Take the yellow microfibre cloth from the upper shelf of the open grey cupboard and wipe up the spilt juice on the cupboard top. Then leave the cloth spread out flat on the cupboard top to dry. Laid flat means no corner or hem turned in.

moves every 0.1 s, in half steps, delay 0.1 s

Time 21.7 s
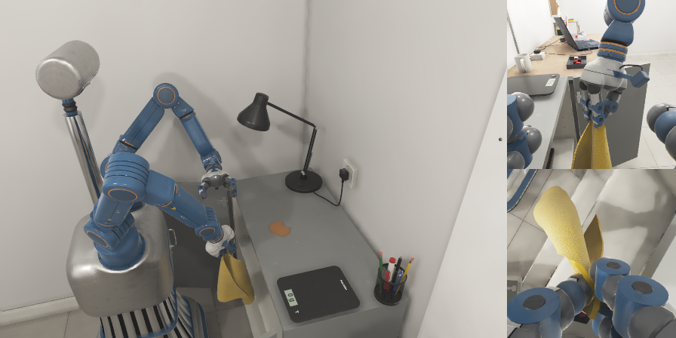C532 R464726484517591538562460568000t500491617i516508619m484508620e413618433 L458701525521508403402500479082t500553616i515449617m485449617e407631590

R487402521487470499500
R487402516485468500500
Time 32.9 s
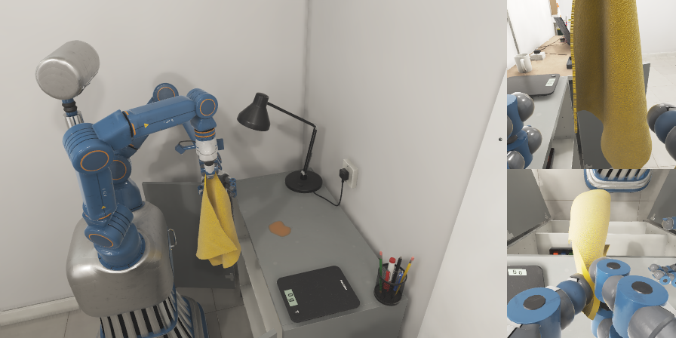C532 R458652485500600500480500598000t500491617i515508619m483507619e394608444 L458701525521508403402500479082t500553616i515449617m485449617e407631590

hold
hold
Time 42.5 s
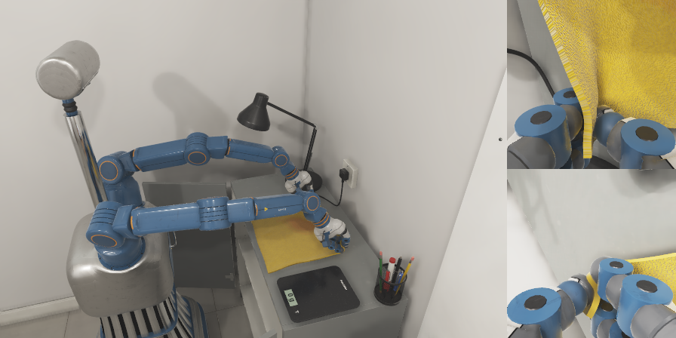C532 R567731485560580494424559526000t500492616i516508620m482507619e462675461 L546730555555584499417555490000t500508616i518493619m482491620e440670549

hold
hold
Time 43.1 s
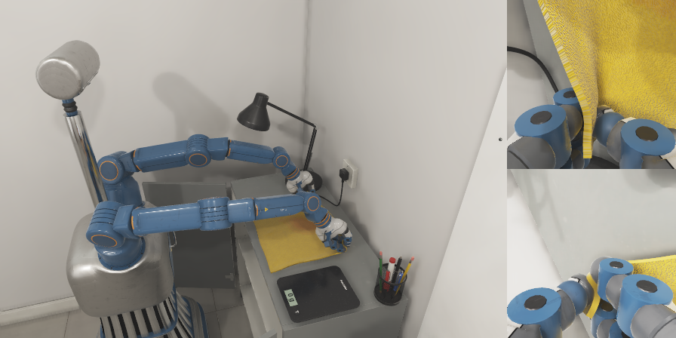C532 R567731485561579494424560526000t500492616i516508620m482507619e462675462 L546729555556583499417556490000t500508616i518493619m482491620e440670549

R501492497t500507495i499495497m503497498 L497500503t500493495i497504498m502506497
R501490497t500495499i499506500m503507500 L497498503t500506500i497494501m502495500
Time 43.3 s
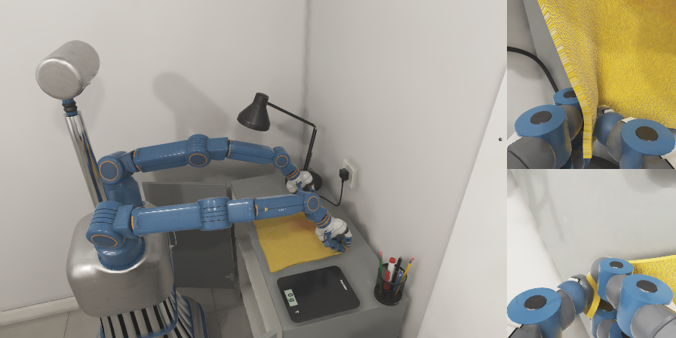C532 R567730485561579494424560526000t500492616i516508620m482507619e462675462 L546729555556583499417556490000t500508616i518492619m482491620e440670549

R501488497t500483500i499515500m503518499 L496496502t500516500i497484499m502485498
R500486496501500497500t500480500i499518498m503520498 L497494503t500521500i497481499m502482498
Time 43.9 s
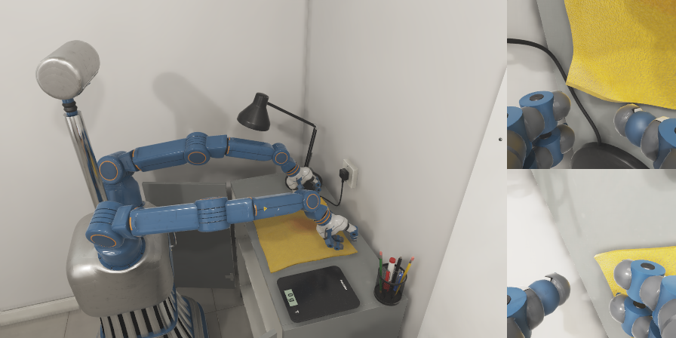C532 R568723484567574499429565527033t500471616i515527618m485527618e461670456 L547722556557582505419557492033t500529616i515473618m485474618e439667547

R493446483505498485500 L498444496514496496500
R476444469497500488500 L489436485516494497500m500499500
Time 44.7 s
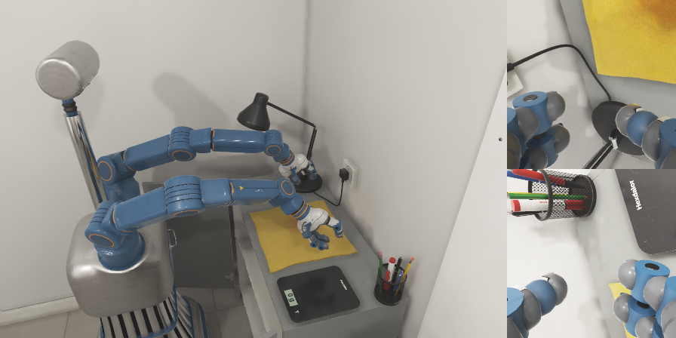C532 R547704463570567476435574517035t500471616i515528618m485528617e445641441 L535694537552581526416554498035t500530616i515472617m485472617e430651527

R453480461482510503500 L475462461509498505500
R471486478488506503500 L485476474504498505500
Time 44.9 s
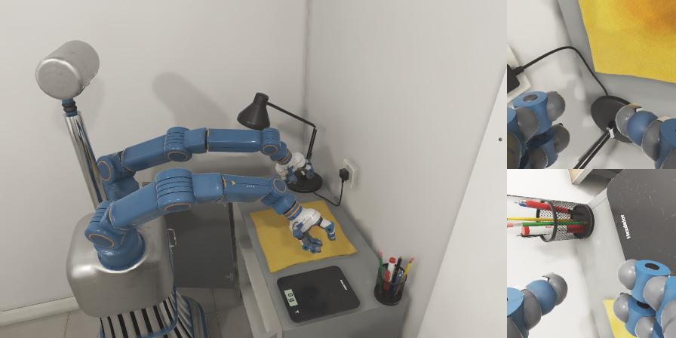C532 R541702459569565468435575514035t500471616i515528618m485528617e441637441 L532690533550581529415553500035t500530616i515472617m485472617e428650524

R486494488 L493490488
L498498496
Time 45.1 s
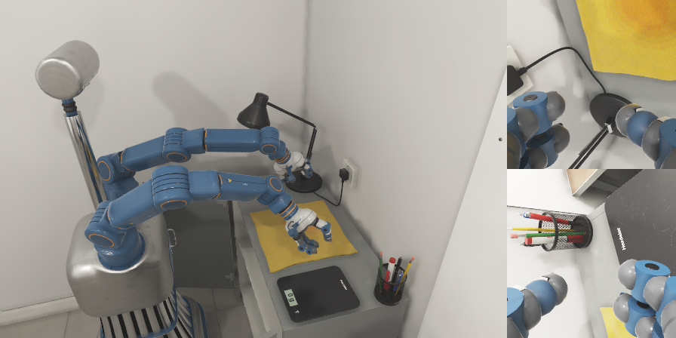C532 R539701457568565466435575513035t500471616i515528618m485528617e440636441 L531689531549582530414552499035t500530616i515472617m485472617e428650524

R500500500498500501500
hold
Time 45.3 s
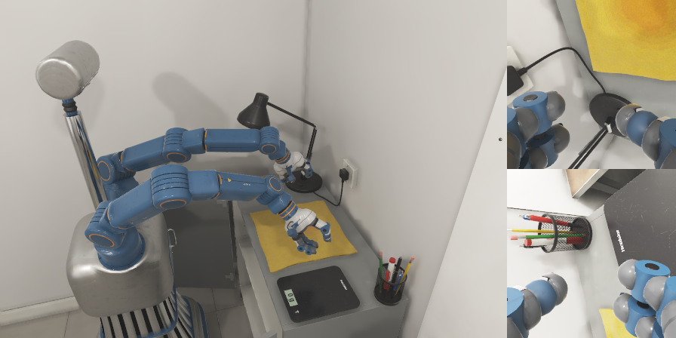C532 R539701457568565466435575513035t500471616i515528618m485528617e440636441 L531688531549582530414552499035t500530616i515472617m485472617e428650524

hold
hold
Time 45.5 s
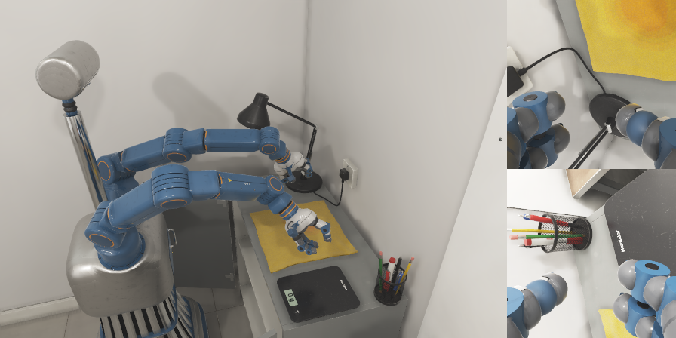C532 R539701457568565465434575512035t500471616i515528618m485528617e440636441 L532689531549582530414552499035t500530616i515472617m485472617e428650524

hold
hold
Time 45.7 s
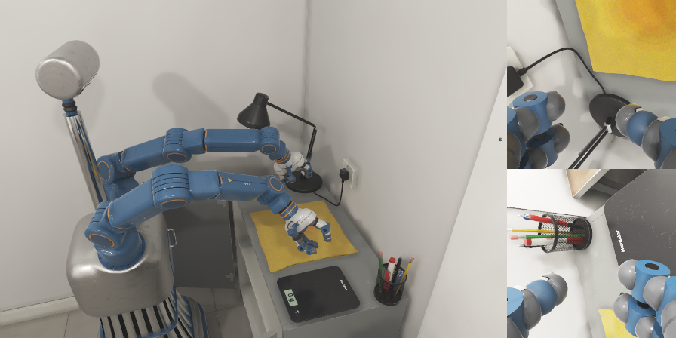C532 R539701457568565465434575512035t500471616i515528618m485528617e440636441 L531689531549582530414552499035t500530616i515472617m485472617e428650524

L498498501
hold
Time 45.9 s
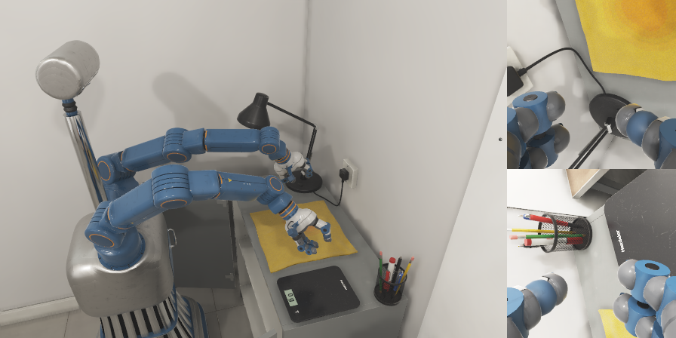C532 R539701457568565465434575512035t500471616i515528618m485528617e440636441 L531689531549582530414552499035t500530616i515472617m485472617e428650524

hold
hold
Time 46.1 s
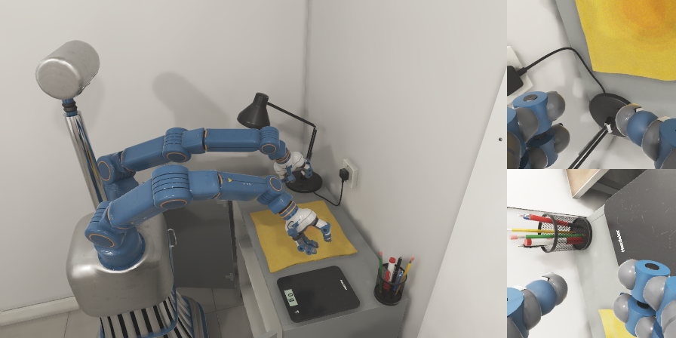C532 R539701457568565465434575512035t500471616i515528618m485528617e440636441 L531688531549582530414552499035t500530616i515472617m485472617e428650524

hold
hold
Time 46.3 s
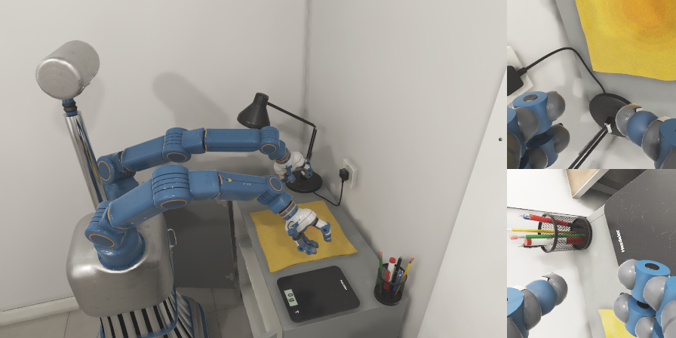C532 R539701457568565465434575512035t500471616i515528618m485528617e440636441 L531688531549582530414552499035t500530616i515472617m485472617e428650524

hold
hold
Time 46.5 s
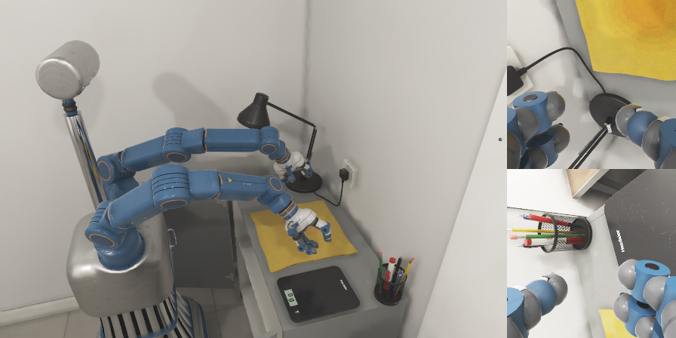C532 R539701457568565465434575512035t500471616i515528618m485528617e440636441 L531688531549582530414552499035t500530616i515472617m485472617e428650524

hold
hold
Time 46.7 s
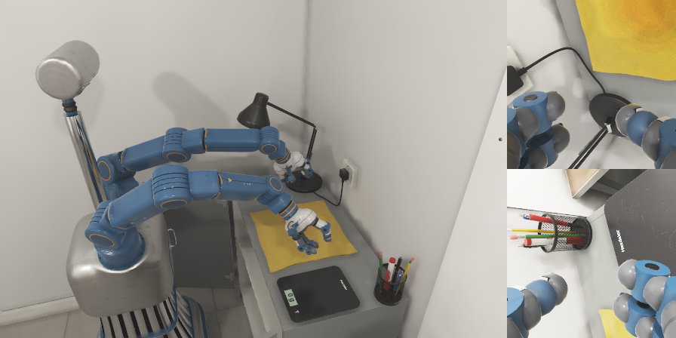C532 R539701457568565465434575512035t500471616i515528618m485528617e440636441 L531688531549582530414552499035t500530616i515472617m485472617e428650524

done
